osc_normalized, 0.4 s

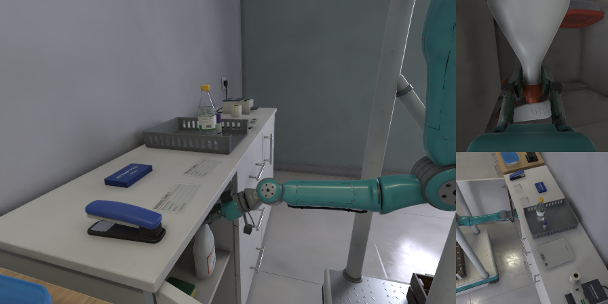R 820 37 206, 90 19 -40, -21 98 0, 32. Camera 529 603 651, 30 -89 -35, -95 -31 -4

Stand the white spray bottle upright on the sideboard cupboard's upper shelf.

[0.017, 0.000, -0.054, 0.003, 0.008, -0.001, 1.00]
